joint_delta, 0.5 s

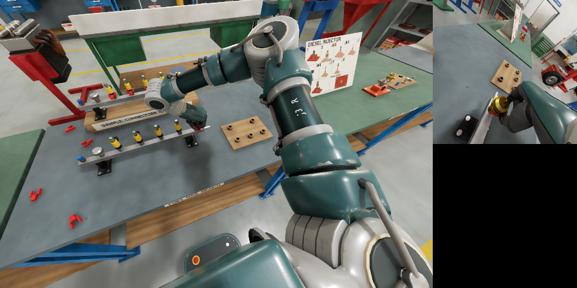R joints 106 18 -122 88 92 -100 156, 546 -117 102, 1 -2 -100, -4 -100 2, 3, tips 11 34 124, 16 57 126, 6 46 62, -10 43 56, -22 42 51. Torso joints 721. Base. Camera 118 -30 554, 56 -22 -80, -37 -93 0

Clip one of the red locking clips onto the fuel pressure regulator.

R514508492538505508528497t505513496i502485494m500500500r500500500l500500500 B501500501
